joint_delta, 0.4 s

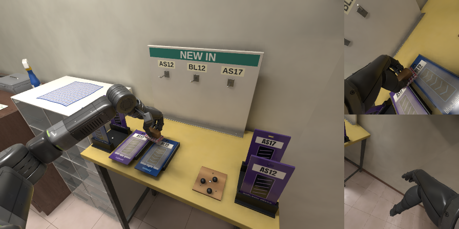R joints 0 77 56 111 86 -105 10, 334 -499 257, 0 0 -100, 100 0 0, 96, tips 15 -12 123, 21 106 124, 4 106 125, -13 107 122, -28 104 102. L joints 62 60 -45 97 65 -71 8, 556 347 72, 3 9 -100, -94 33 0, 18, tips 15 -29 124, 22 -63 125, 4 -62 124, -12 -59 122, -27 -61 109. Torso joints 235. Base. Head 26 29. Camera 122 39 502, 74 38 -55, 43 -90 -4

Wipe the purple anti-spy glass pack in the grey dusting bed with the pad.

L474566504465506540519485t501475491i499516494m500505498r501505498l500499500 B500500500
